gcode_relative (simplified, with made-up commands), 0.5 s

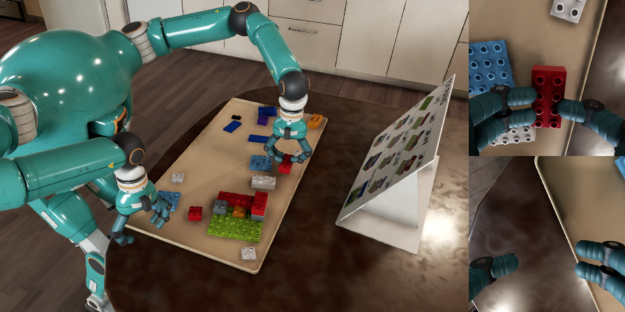R 396 -212 46, 1 -1 -100, 34 94 -1, 53, tips 0 -36 133, 12 34 134, -12 34 134. L 605 170 49, 1 0 -100, 99 12 1, 19, tips 0 18 129, 12 -17 130, -12 -17 131. Base. Camera 832 -648 722, -34 71 -62, 90 43 0

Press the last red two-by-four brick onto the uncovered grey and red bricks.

T1 G91 G1 X0.0 Y0.0 Z0.0 A0.0 B0.0 C0.0 S53.2
T2 G91 G1 X-50.1 Y-96.9 Z21.6 A0.1 B0.3 C2.7 S3.8
